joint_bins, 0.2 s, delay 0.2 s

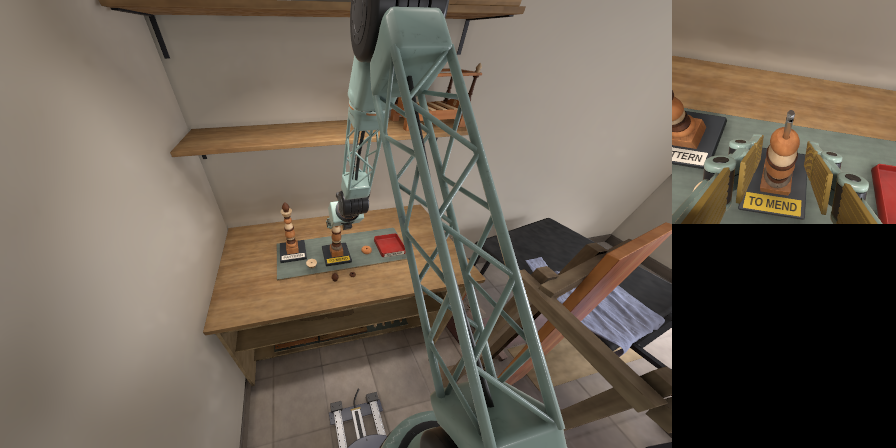R joints 0 43 123 0 -26 0, 880 -3 255, 64 0 -77, 0 -100 0, 55. Torso joints 334. Base. Camera 64 191 934, 76 -17 -63, -22 -98 0

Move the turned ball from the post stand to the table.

128 129 125 128 130 128 79 128 128 128 128
